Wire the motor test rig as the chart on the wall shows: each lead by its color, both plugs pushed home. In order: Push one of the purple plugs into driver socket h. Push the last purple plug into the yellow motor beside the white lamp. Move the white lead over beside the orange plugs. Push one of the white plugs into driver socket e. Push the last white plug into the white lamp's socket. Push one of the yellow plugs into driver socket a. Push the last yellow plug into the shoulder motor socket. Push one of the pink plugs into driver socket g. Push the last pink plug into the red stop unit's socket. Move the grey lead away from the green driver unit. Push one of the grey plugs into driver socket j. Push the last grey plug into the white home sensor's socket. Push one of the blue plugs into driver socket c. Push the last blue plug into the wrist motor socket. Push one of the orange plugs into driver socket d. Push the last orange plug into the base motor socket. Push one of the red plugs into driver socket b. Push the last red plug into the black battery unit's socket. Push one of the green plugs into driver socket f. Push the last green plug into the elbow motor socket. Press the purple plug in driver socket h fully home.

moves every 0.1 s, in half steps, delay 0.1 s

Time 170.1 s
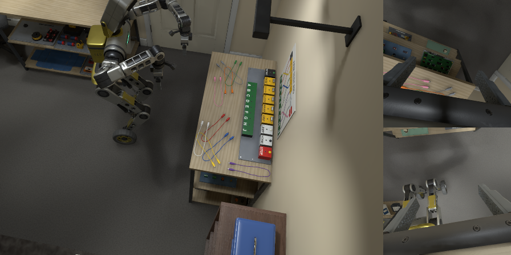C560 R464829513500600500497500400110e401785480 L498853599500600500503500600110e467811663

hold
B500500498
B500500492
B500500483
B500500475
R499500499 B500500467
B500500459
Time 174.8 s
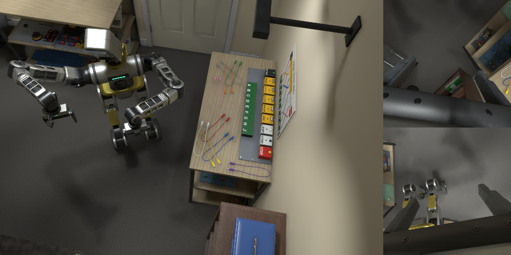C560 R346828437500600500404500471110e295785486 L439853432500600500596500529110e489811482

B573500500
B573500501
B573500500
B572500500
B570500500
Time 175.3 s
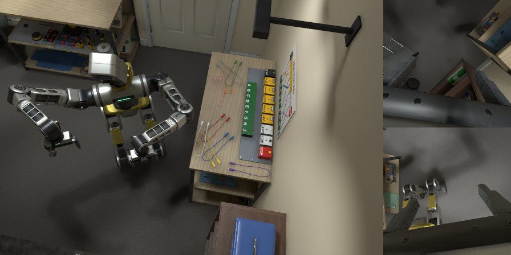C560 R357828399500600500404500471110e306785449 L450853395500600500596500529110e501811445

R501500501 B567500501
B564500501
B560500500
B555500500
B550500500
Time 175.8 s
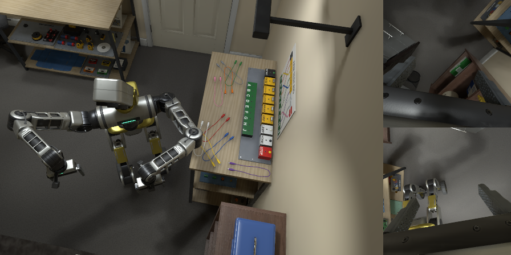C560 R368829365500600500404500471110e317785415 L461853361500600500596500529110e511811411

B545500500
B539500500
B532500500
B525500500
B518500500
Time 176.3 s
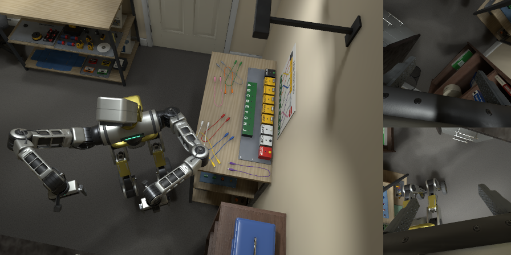C560 R375829343500600500404500471110e323785393 L467853339500600500596500529110e518811389

B511500500
B504500502
B501500509
B500500521
R501500499 L503500500 B500500535
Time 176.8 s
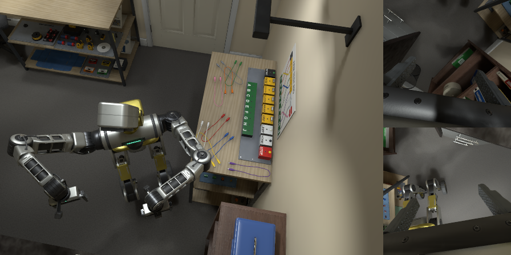C560 R377829338500600500405500470110e325785387 L470853335500600500595500530110e520811385

B500500548
B500500559
R501500499 B500500567
L501500501 B500500573
R503500500 L501500501 B500500575
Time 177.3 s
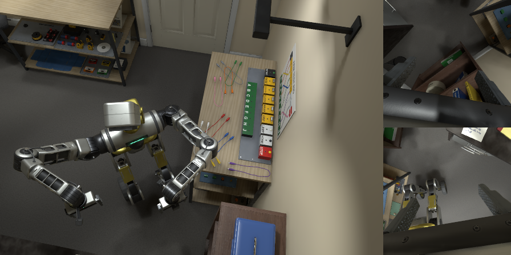C560 R398829331500600500412500453110e338785369 L489853344500600500588500547110e529811403

B500500575
B500500571
B500500565
B500500556
R497500500 B500500545
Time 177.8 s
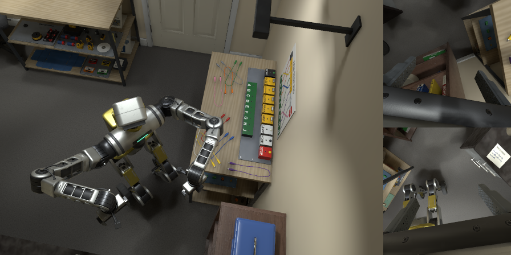C560 R429829327500600500428500431110e361784348 L514853365500600500572500569110e536811432

L499500499 B500500532
B500500518
hold
R497500500 L499500499
hold
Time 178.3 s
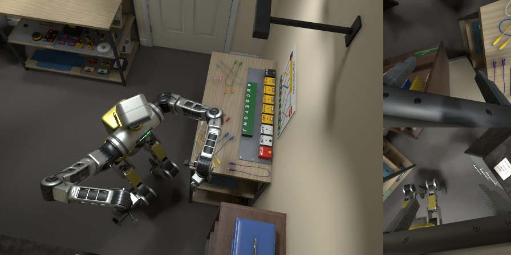C560 R441829327500600500435500424110e371784341 L521853374500600500565500576110e537811443

hold
hold
L514508512497478497460
L526516522496454496460
L533520529496444493460
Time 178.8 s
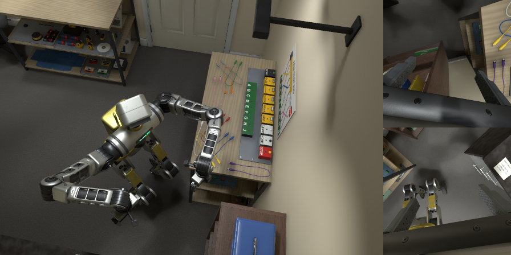C560 R440829327500600500435500424110e370785341 L522853374501600499560500580101e537812444

L531520531499444493460
L530520529499444493464
L532520528497444491500
L532522528497446491500
L529520528499446493500
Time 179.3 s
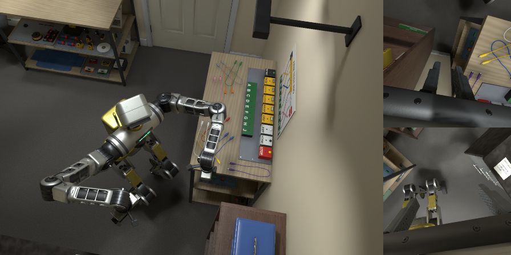C560 R440829327500600500435500424110e370785341 L530859382508600499513500599025e541813452

L530520529502444493500
L530520529502444493500
L529522528503444492500
L527522529504446493500
L529520528504446493500
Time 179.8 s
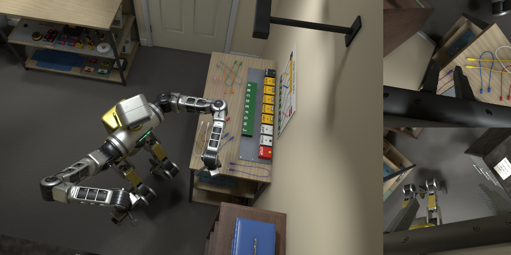C560 R440829328500600500435500424110e370785341 L538864390514599506462500593025e543814457

L530520529504444493500e503500509
L529520528504444493500e503502509
L527520529506444495500e503504506
L527522529507446496500
L529522528507446496500
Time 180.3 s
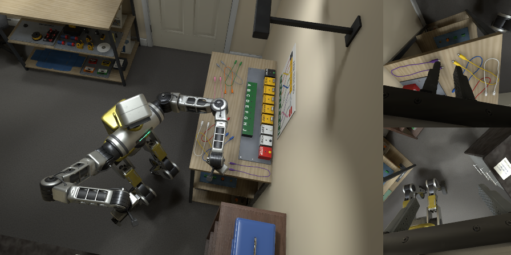C560 R440829327500600500435500424110e370785341 L546870398514597518421500562025e544815460

L529522528507446496500
L527520526507444496500
L525520526506444497500
L525520526507446499500
L527520526508446500500
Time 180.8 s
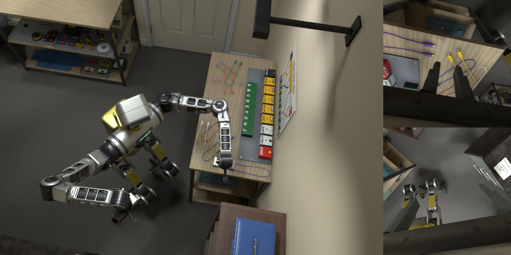C560 R440829327500600500435500424110e370785341 L552875404506596528402500520025e545818461

L527522526508446500500
L527522526508446500500
L526520525507444502500
L527520524507444502500
L527520524507446504500
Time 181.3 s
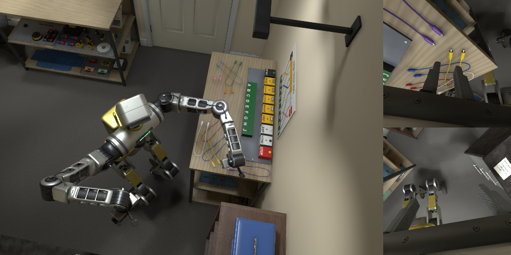C560 R440829327500600500435500424110e370785341 L560881412487593534406500465025e546823462

L527520524507446504500
L526520522507446504500
L526524522505446506500
L525526521505446506500
L522530518504444504500
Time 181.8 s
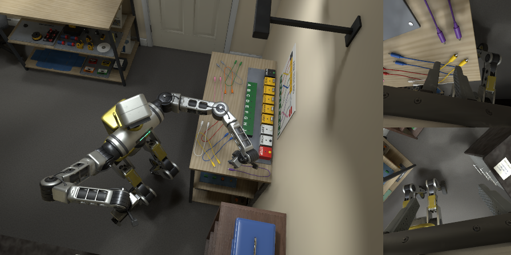C560 R440829327500600500435500424110e370785341 L567887418466590528436500423025e546828463

L519534515503446506500
L515546513503450506500
L510550507503456506500
L506534503501474504500
hold
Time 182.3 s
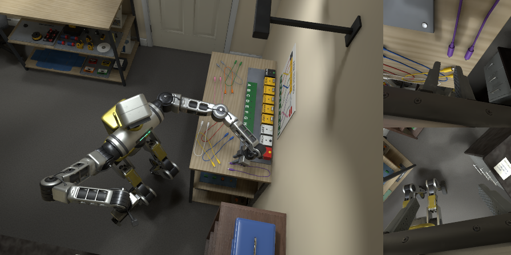C560 R440829327500600500435500424110e370785341 L572897422452587511478500402025e546836465

hold
hold
L492516497501500504500
L483530494501500507500
L485534495
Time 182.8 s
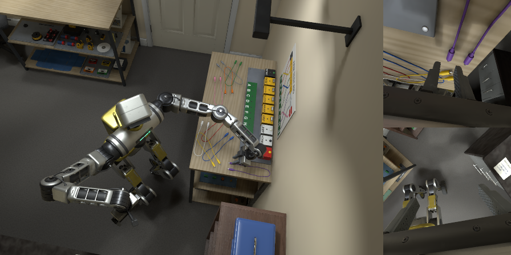C560 R440829328500600500435500424110e370785341 L571900422450586509482500402025e546838463

L496530498
L500528500
L500526500
L500516500
hold
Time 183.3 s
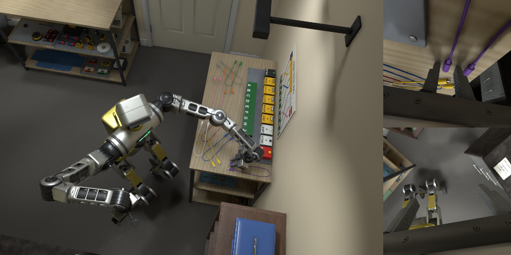C560 R440829327500600500435500424110e370785341 L569908421448585509482500402025e545842461

L500506500
hold
L500506500500500500474
hold
hold
hold
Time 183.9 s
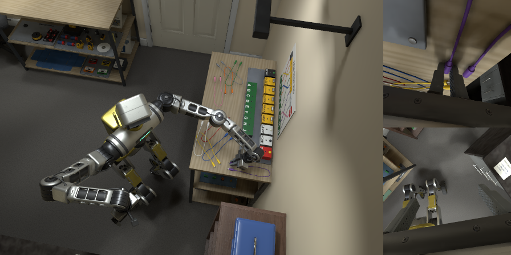C560 R440829328500600500435500424110e370785341 L570908421448585510482500402011e545842460

hold
hold
L501472504499502490500
L504440510495504480500
L512418524491504467500e520426601
L520422539490504457500
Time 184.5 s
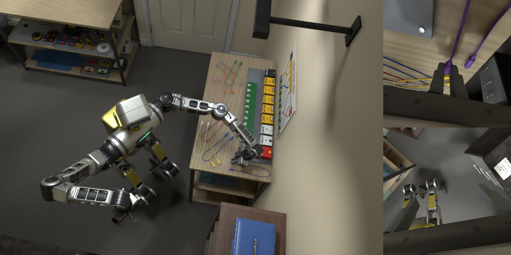C560 R440829327500600500435500424110e370785341 L570900423457590509480500402011e547837468

L526432555489504453500
L533446568488506451500
L540458578488506449500
L542466581488506449500
L544474585486506450500
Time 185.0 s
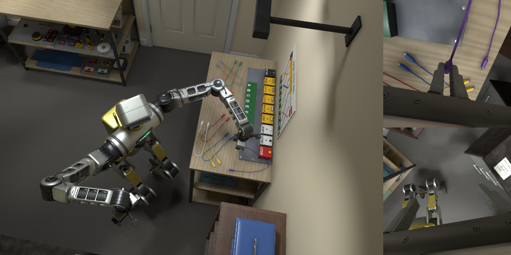C560 R440829327500600500435500424110e371785341 L579885440502600499476500403011e544824500

L545480587485506449500
L546484588485506449500
L548486589485506449500
L549492588485504449500
L549496588483504450500
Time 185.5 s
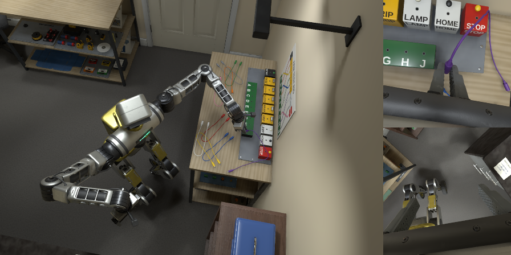C560 R440829327500600500435500424110e371785341 L591880463547587485471500404011e527829529

L548506587483506450500e413524562
L546516588482506448500
L540532572483504453500
L528550553487504463500
L515542527491504476500
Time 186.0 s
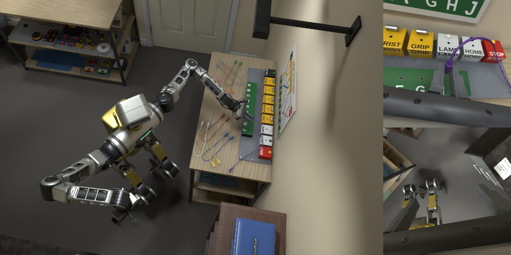C560 R440829328500600500435500424110e370785341 L603885485578555472467500406011e506835544

L504520510
L500504500
hold
hold
hold
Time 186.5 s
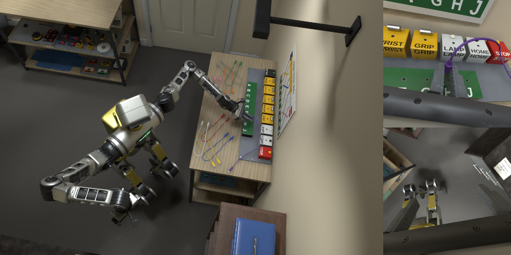C560 R440829327500600500435500424110e370785341 L604889487582549470465500406011e504839545

Le497510500
Le492524500
L501500501e486536499
Le485540498
Le485544495
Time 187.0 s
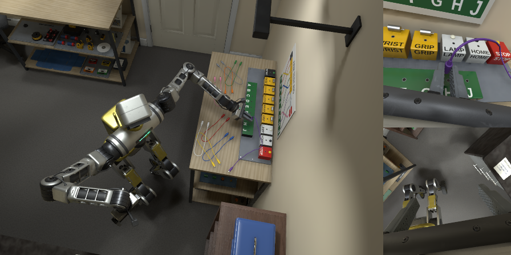C560 R440828327500600500435500424110e371785341 L604889487582549470465500406011e502844545

Le483546494
Le483550491
Le481554488
Le484556482
Le484558477
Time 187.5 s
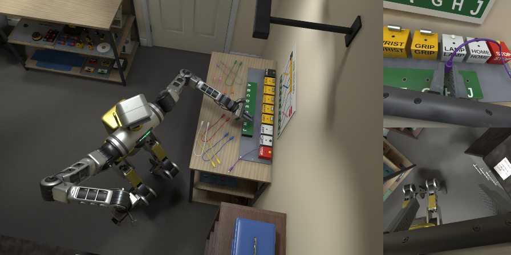C560 R440829327500600500435500424110e371785341 L604889487582549470465500406011e498856542

L496510493e485552478
L489520483499500499500
L491526484
L496522493
L500522500
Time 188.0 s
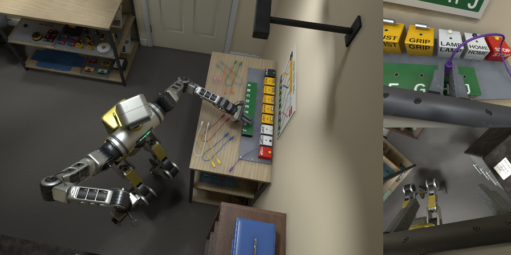C560 R440829327500600500435500424110e371785341 L602893484582548469465500406011e495868537

L499524501
L500526503e488532481
L501534501e483552467
L500534500e487542471
hold
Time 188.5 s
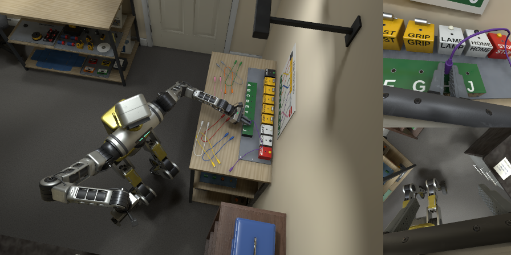C560 R440829327500600500435500424110e370785341 L602896484583545469465500406011e492874533

hold
hold
L499510501
L499498501
L499496501
hold
